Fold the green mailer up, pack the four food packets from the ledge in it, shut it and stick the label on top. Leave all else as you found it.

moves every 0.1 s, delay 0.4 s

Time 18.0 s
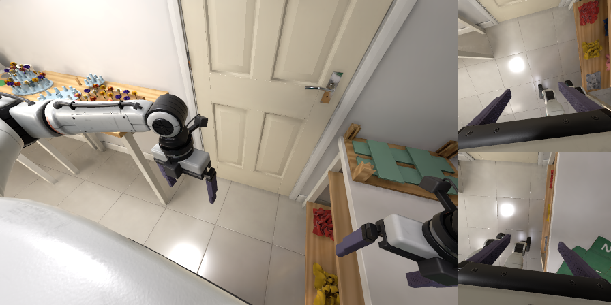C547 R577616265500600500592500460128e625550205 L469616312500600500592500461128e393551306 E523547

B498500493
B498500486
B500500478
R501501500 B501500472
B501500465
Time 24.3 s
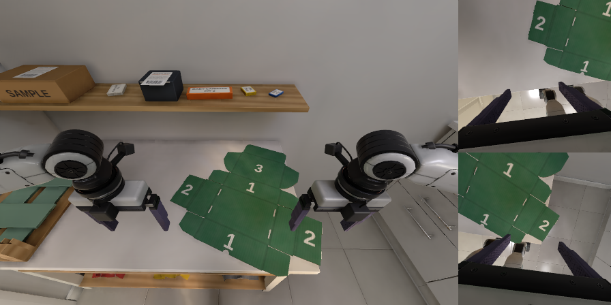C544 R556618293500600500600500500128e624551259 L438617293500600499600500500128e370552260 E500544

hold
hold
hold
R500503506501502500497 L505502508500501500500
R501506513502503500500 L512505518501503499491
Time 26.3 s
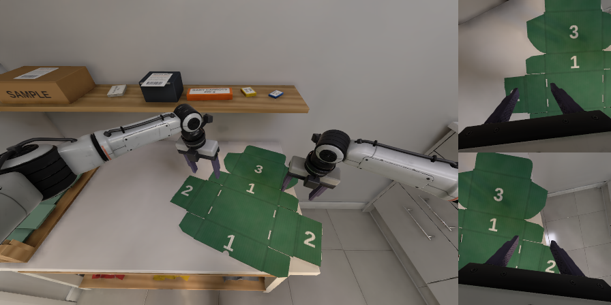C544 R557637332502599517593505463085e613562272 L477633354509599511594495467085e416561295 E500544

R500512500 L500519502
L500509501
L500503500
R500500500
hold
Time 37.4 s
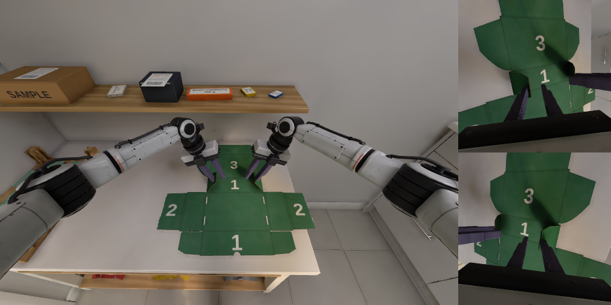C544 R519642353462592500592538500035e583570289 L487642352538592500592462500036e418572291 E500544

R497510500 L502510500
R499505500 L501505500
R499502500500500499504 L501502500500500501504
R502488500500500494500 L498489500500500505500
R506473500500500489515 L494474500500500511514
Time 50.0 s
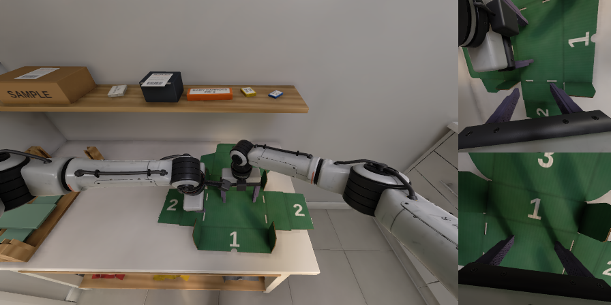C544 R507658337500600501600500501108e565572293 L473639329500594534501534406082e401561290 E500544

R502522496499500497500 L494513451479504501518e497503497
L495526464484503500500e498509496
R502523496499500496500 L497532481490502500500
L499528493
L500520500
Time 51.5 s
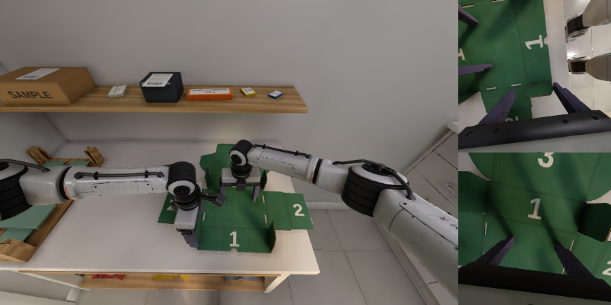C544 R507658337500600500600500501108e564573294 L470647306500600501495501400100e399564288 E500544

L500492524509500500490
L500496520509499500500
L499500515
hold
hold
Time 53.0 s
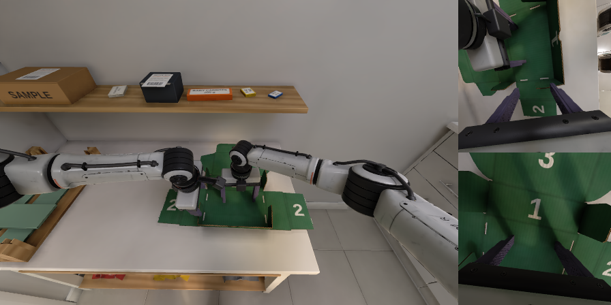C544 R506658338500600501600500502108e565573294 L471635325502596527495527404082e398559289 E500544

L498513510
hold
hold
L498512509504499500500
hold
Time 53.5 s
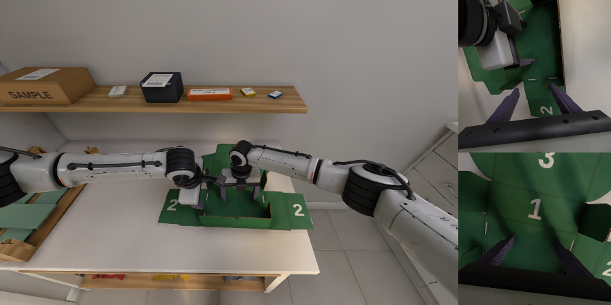C544 R507658338500600501600500502108e565573294 L472636331502595532495532405082e399559290 E500544

hold
R502513493
R503501494
R505481496
R508460503499498498481e509477508
R517455514499501499500
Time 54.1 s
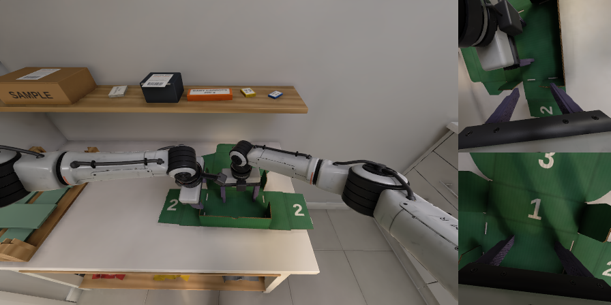C544 R507658338500600502600500502108e565573294 L472636332502595531495531405083e400559290 E500544

R529463524499503500460
R539473533500504501465
R544481538500505502467
R540493540501504501500
R533505539502502501487
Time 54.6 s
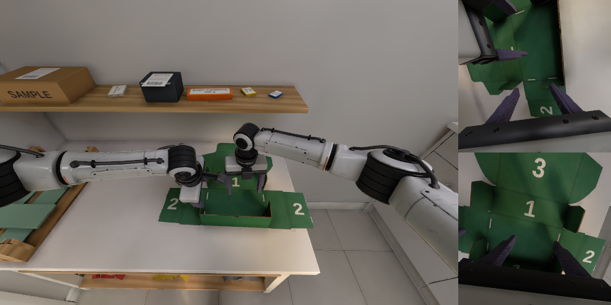C544 R513642340503600500600497503090e570565296 L472636332502595531495531405082e400559290 E500544

R521519530502501500500
R512529519502500499496
R504529510
R500522505
R499512503
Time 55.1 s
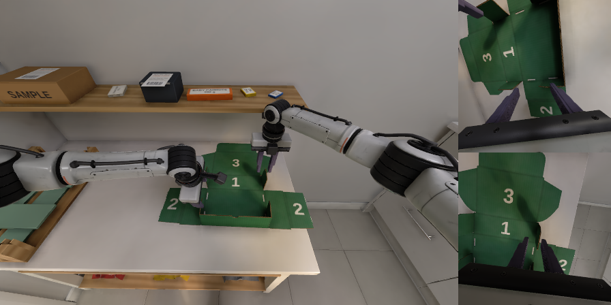C544 R533636359499600502600501496034e575560296 L472636332502595531495531405082e400559289 E500544

hold
hold
hold
hold
hold
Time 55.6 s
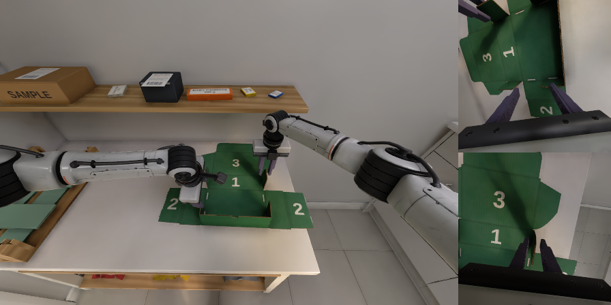C544 R535646363500600503600500497030e569564296 L472636332502595531495531405082e400559290 E500544

R500503501
hold
R499503502
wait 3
R499501503500500500492
R498501505
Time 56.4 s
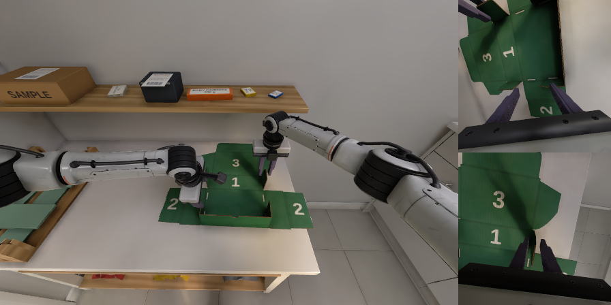C544 R535647363500600504600500497030e569565296 L472636332502595531495531405082e400559290 E500544

hold
hold
R500502502
R500502502500500500492
R499499500504500500500e517497498
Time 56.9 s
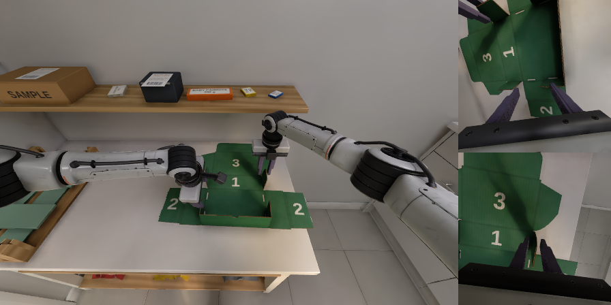C544 R534647364500600504600500497030e567565296 L472636332502595531495531405082e400559290 E500544

R500497497509500500494
R501495494514500500500
R500493492517500499497
R500492489520500499500
R500492486522500499500
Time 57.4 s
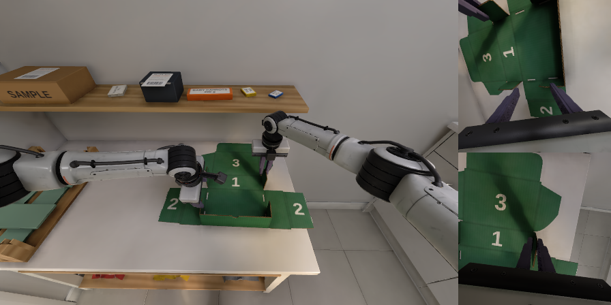C544 R534646364501600509600500497006e570564296 L472636332502595531495531405082e400558289 E500544

R500494483524500500500
R498495483525499500500
R497497481524498499500
R497499481524498499500
R497502480524498499500e506524482
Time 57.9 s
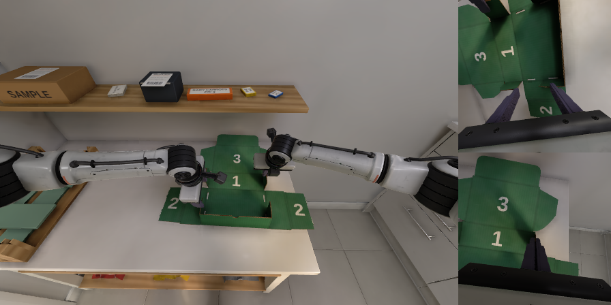C544 R535641357503589546600499495002e592564288 L472636332502595531495531405082e400558289 E500544

R496505480523498499500e501524484
R495509479513498499500
R495514480502498500500 L497513504502499501500
R495517480 L498517503494498501500
R495519480 L500521503485498501500
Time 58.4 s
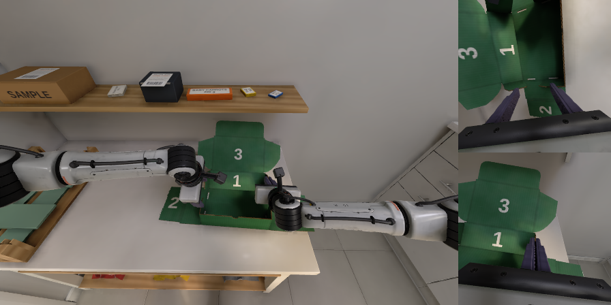C544 R535639348505554584600500494002e601576277 L472636332502595532495532405082e400559289 E500544

R495517487 L500524502481498501500
R496513494495497500511 L500525501482499501500
R497509498 L498524501488499501500
R497505502496498499521 L497525500493499501495
R498500504 L496525499496500501500
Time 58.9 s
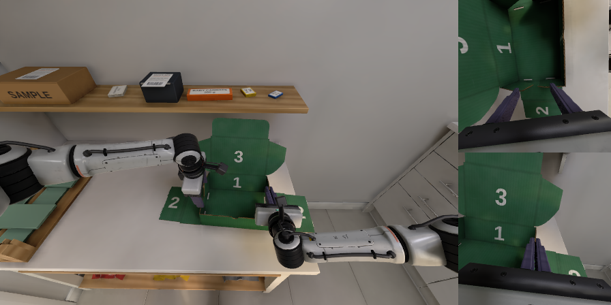C544 R534642339505545589600500494003e600583272 L472638333501599514496514401081e404559291 E500544

R499496504 L496526499496501501492
R501491502498500500500 L496525498495501501496
R503487499497500500494e508489502 L496524498
R512485497490500500500e517478501
R523486494481500500492
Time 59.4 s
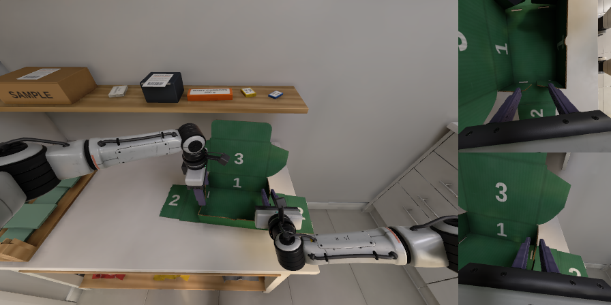C544 R533642337503548588600500496024e601583272 L473639333501600504497504400069e409559294 E500544

R532492492474500501500e532468486
R539500492469500501493e531475478
R543507492466500501500e525477481 L496523498496500502500
R547513492465500501497
R549518493466500501500
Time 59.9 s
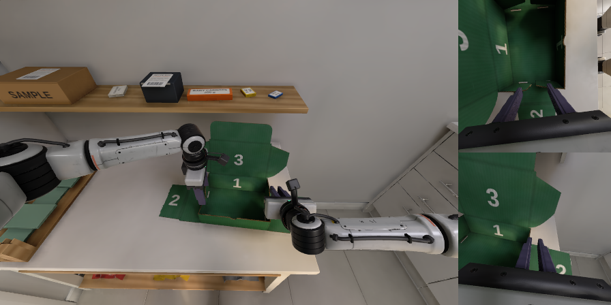C544 R541634334503564577600500496016e608574272 L473639333501600504497504400066e409559294 E500544

R548523495469500501500
R541528497474500501500
R531531498480500501500
R520528499487500501500
R510522500494500500500
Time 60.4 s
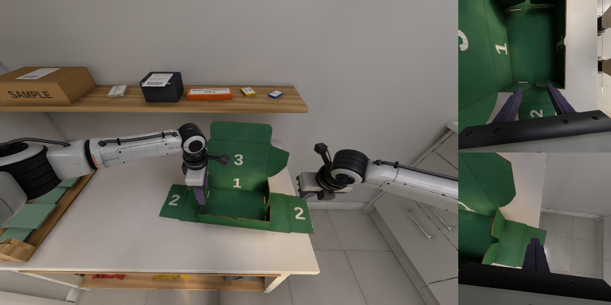C544 R566639330502597526600499496000e620561264 L473639333501600504497504400066e409559294 E500544

R503514501
hold
R500503502
hold
hold
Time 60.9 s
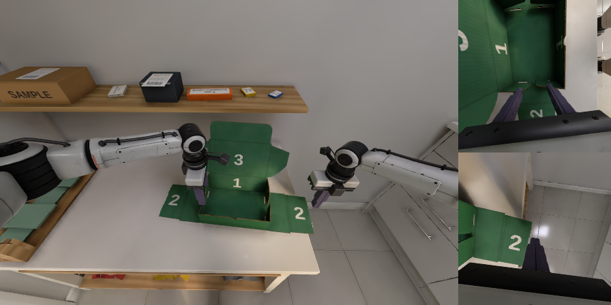C544 R579652328499600500600501496000e617563267 L473639333501600503497503400066e409559294 E500544

hold
hold
R499502503
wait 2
R500501503
hold
L496524498496500501496
hold
L495524497496500501489
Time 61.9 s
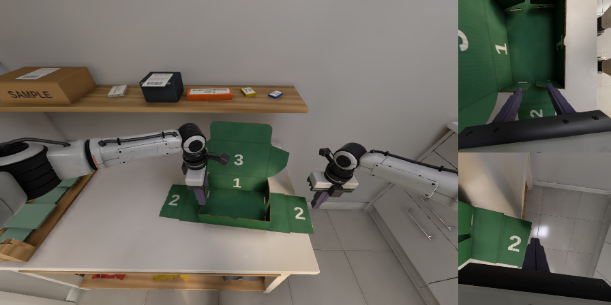C544 R578652328500600501600500496000e617564268 L473639333501600503497503400066e409559294 E500544

L495523496
hold
L496521496
hold
hold
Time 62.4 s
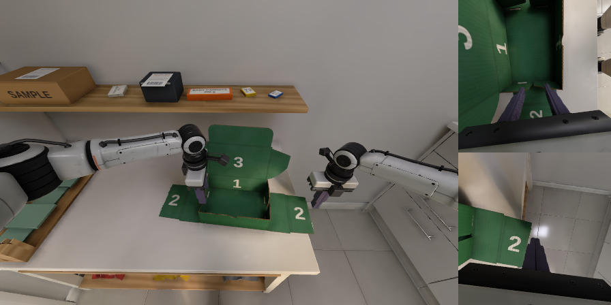C544 R578652328500600500600500496000e616564267 L473640333501600502497502400052e409560294 E500544

R500502496499502500500
R499502491499504500500
R499502489500504500500
R499503490500504500500
R498512494
R498520499
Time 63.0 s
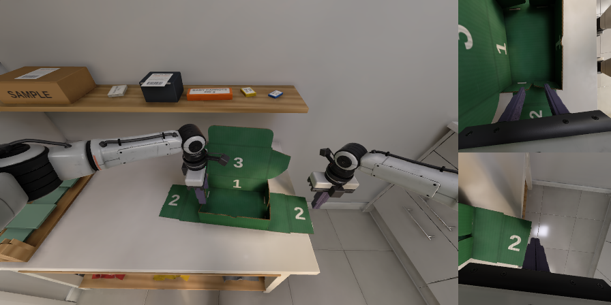C544 R578652327500600500600500494000e617563267 L473640332501600502497502400052e409560294 E500544

R497518502
R494510503
R493504502
R494501502
R495497502
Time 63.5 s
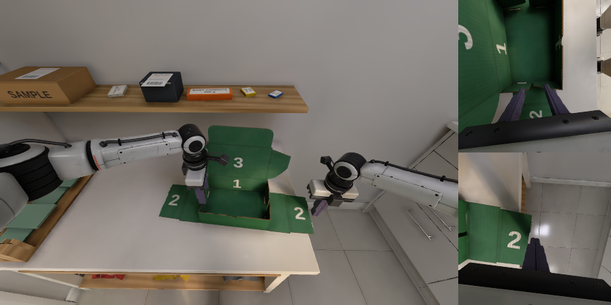C544 R578658323500600500599500490000e618565264 L473640332501600502497502400052e409560294 E500544

R495493502500500501500
R493487502500500507500
R491481502501500514500e513488487
R485478503502499518500
R479477503502499519500
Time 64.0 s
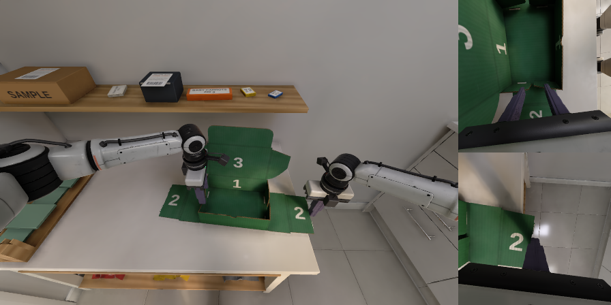C544 R576658323501600500599499489000e616566266 L473640332501600502497502400052e409560294 E500544

R473477504502499519500
R473480504501499517500
R495491501
R521503499500500500500
R528517499500500494500
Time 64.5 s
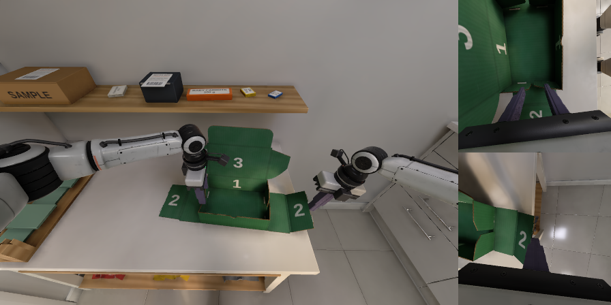C544 R571647324475597503596525489000e622562260 L473640333501600502497502400052e409560294 E500544

R524527500499500492500 L495521497
R511532500499500494500
R502530501499500496500
R498519502
R499507502
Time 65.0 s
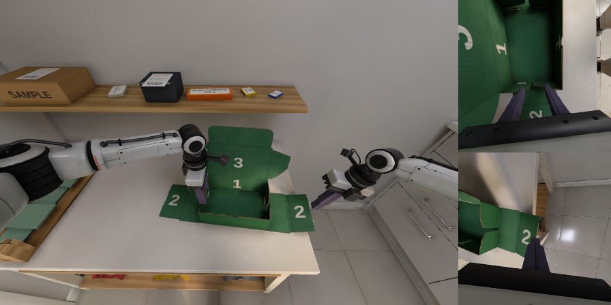C544 R575647323470595504595530490000e624561255 L473640333501600502496502400052e409560294 E500544

hold
hold
hold
hold
hold
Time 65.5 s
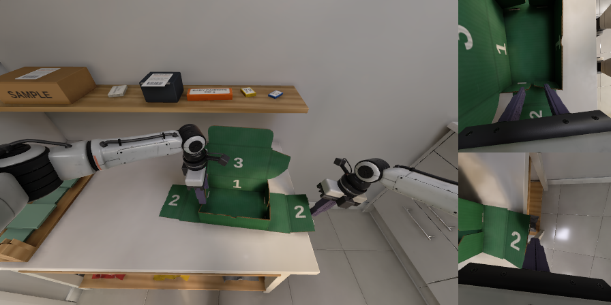C544 R576657323474597503596526490000e622565258 L473640332501600502496502400051e409560294 E500544

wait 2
R493499501501500508509
R487496502501500516534
R486489502501500518500
R485481503502500518540
R483478504502500519540
R482480504501500518540e502500495
R478484504501500512540
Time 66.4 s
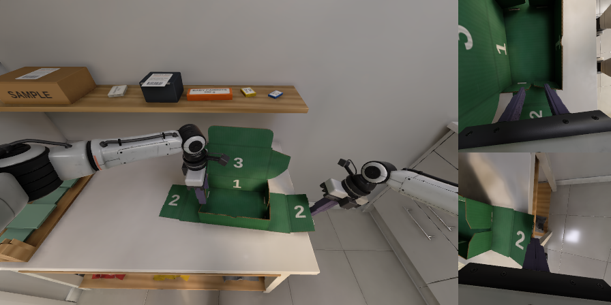C544 R573655323460592504591540490000e623565256 L473640333501600502496502400051e409560294 E500544

R473488504501500506529
R469492504500500501500
R468495504499500497488
R466497504499499496500
R464497505499499497470
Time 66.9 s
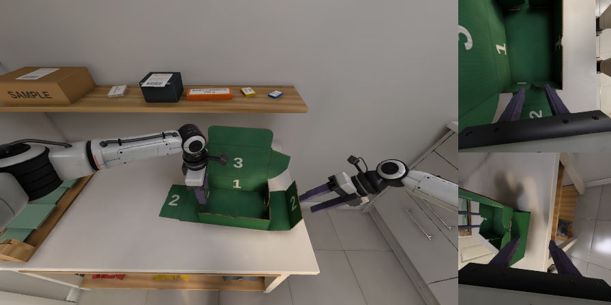C544 R564644324436577507576564492086e625565252 L473640332501600501496501400052e409560294 E500544

R463498505
R463497505499500499495e489502517
R465496505
R465497504499499498500
R470505504499499494500
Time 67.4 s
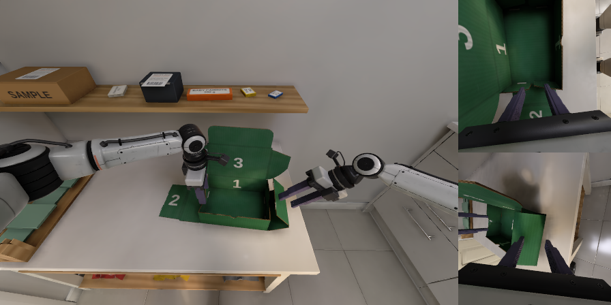C544 R545640326439579507578562492056e622567257 L473640332501600501496501400051e409560294 E500544

R481504504499500489500
R490509502498500480500
R495513502496500471497
R497518502496500469500
R499521503497500471492e454494536
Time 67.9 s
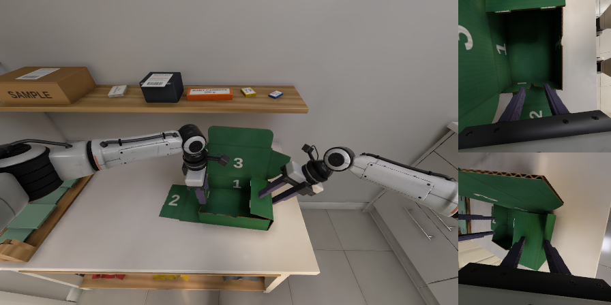C544 R529638327445583506583555491051e615568267 L473640332501600502496502400051e409560294 E500544

R500523502498500479500
R501523502498500488500
R500524501
R502523501499499500490
R503517500
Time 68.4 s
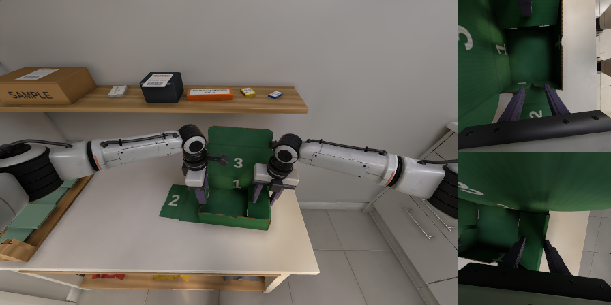C544 R528645328494600501599506489046e596564286 L473640333501600502496502400052e409560294 E500544

R501510500499499501490
R504505500499500501490
R504501500499500501490
R505500500499499500490
R503499500499499500490
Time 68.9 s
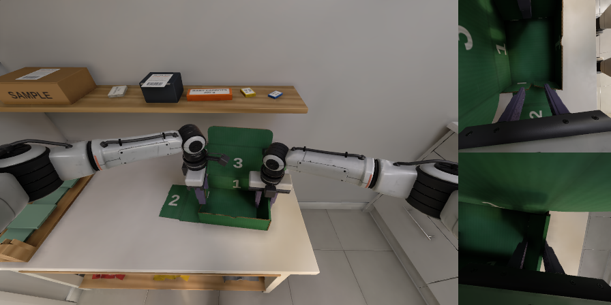C544 R530653328501600501599499489030e590566289 L473640333501600501496501400052e409560294 E500544

R504499500499500500491
R501498501499500500495
R501498501499500500495
R501498501
hold
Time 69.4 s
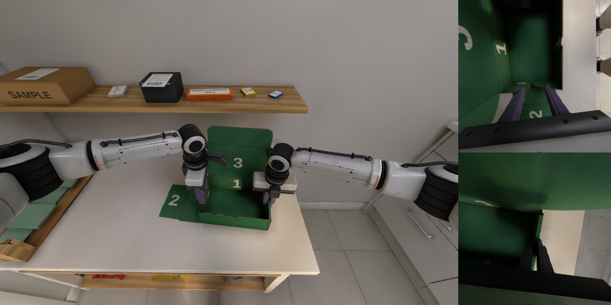C544 R532652328500600501599500489009e592566287 L473640332501600501496501400052e409560294 E500544

hold
hold
L496512494499500501494
L497502490499499500477
L502490484501495493500
L510479480505490484460
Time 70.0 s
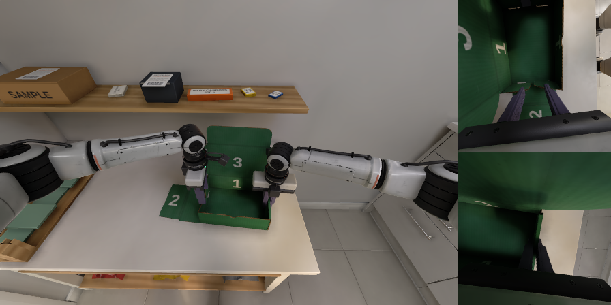C544 R532652327502600501599499489009e592566287 L473640332501600501496501400052e409560294 E500544

L520479480509484474467
L527488479511479466484
L529493481511478463500
L530493483511479465495
L537494485510482469500
